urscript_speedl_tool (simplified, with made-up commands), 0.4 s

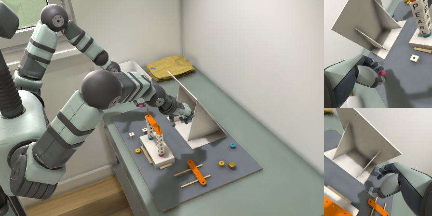R 14 709 895, -6 98 17, 93 -1 37, 35, tips 13 16 105, 20 63 105, 5 63 105, -8 34 55. L -146 773 1115, 0 100 0, -99 0 -16, 15, tips 12 -26 104, 20 -53 105, 6 -54 105, -8 -34 52. Base. Camera 1629, -4 58 81, 100 7 0

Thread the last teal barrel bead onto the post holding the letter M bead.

right: speedl(in_tool([-0.131, 0.190, 0.064, 0.01, 0.36, 0.02]), a=5)
right: rq_move(146)
right: set_thumb([0.000, 0.000, 0.000])
right: set_index([0.000, 0.000, 0.000])
right: set_middle([0.000, 0.000, 0.000])
right: set_ring([0.000, 0.000, 0.000])
left: speedl(in_tool([0.157, -0.020, -0.150, 0.00, -0.01, 0.46]), a=5)
left: rq_move(254)
left: set_thumb([0.001, 0.008, 0.002])
left: set_index([0.001, -0.003, 0.001])
left: set_middle([0.001, -0.006, 0.003])
left: set_ring([0.000, -0.003, -0.005])
set_base([0.000, 0.000, 0.000])
